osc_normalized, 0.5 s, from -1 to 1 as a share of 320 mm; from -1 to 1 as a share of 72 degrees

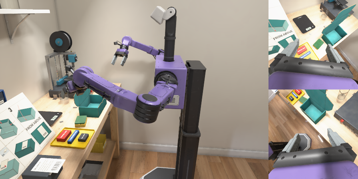R 429 -304 294, 30 56 -77, 83 -55 -8, 94. L 559 262 275, 56 -53 -64, -68 -73 0, 94. Base. Camera 121 1158 670, 11 -92 -37, -99 -12 -1

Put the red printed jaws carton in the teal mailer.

[0.170, 0.019, -0.154, -0.003, -0.044, 0.089, -1.00, 0.130, 0.059, -0.436, 0.065, 0.159, 0.403, -1.00, 0.000, 0.000, 0.000]
